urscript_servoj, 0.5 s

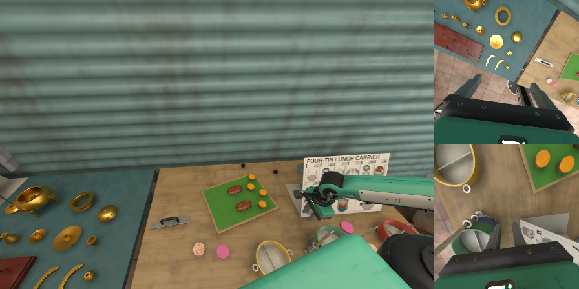R joints 78 98 -117 124 -113 57 -44, 308 -495 134, 2 1 -100, 97 -22 1, 24. L joints -27 131 26 100 125 -77 25, 548 402 502, 0 0 -100, 0 -100 0, 110. Torso joints 788. Base. Head -20 40. Camera 133 -30 789, 72 -26 -65, -34 -94 0
servoj([1.3601, 1.7043, -2.0386, 2.1684, -1.9694, 0.9876, -0.7708]) # right
rq_move(198) # right
servoj([-0.4778, 2.2937, 0.4570, 1.7461, 2.1796, -1.3493, 0.4438]) # left
rq_move(0) # left
set_torso([0.788])
set_base([0.000, 0.000, 0.0000])
set_head([-0.3485, 0.6995])

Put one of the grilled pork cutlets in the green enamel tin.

servoj([1.3919, 1.2973, -2.0809, 2.0738, -1.9916, 0.9995, -0.5494]) # right
rq_move(117) # right
servoj([-0.4725, 2.2913, 0.4559, 1.7502, 2.1788, -1.3507, 0.4454]) # left
set_base([0.000, 0.000, -0.0001])
set_head([-0.3469, 0.7001])
